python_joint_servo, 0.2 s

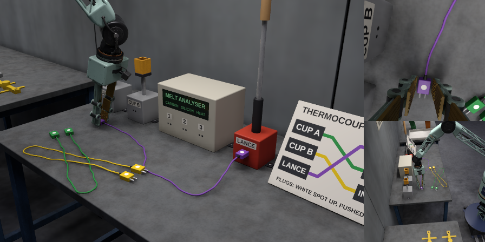R joints 48 51 94 21 43 -130, 628 -544 29, 11 24 -96, -91 41 0, 34. Torso joints 167. Base. Camera -662 -993 585, 91 11 -39, 11 -99 0
arm.servo_j([0.839, 0.896, 1.639, 0.364, 0.751, -2.269])
arm.gripper.move(0.034)
torso.move(0.167)
base.move(0.000, 0.000, 0.000)

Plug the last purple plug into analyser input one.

arm.servo_j([0.840, 0.896, 1.637, 0.363, 0.753, -2.269])
arm.gripper.move(0.001)
